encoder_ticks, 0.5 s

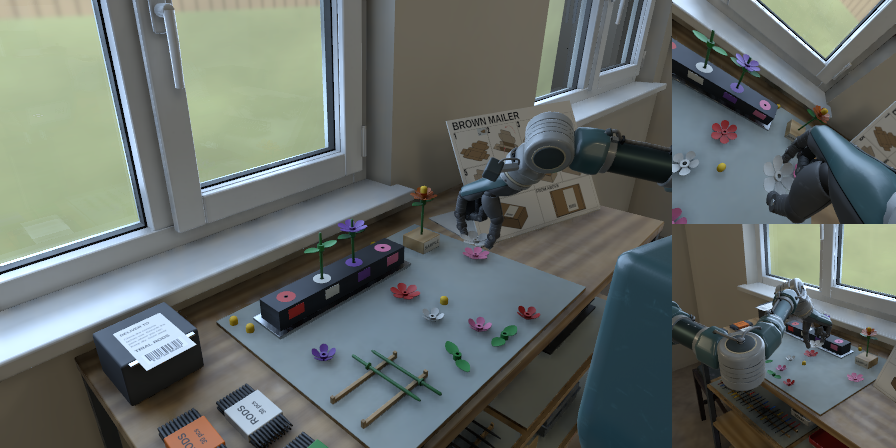R joints 71 61 -66 113 59 -73 43, 557 -201 927, 0 0 -100, 99 13 0, 26, tips 15 18 124, 15 74 125, 7 44 66, -10 41 59, -22 41 53. Torso joints 619. Base. Camera -43 375 1329, 82 -40 -42, -45 -89 -3
2855,2741,1302,3336,2721,1217,2542,26,15,18,124,15,74,125,7,44,66,-10,41,59,-22,41,53,619,0,0,2048

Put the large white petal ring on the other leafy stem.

2930,2524,1294,3217,2703,1132,2558,11,15,24,124,16,68,125,7,44,66,-10,40,60,-21,40,54,619,0,0,2048
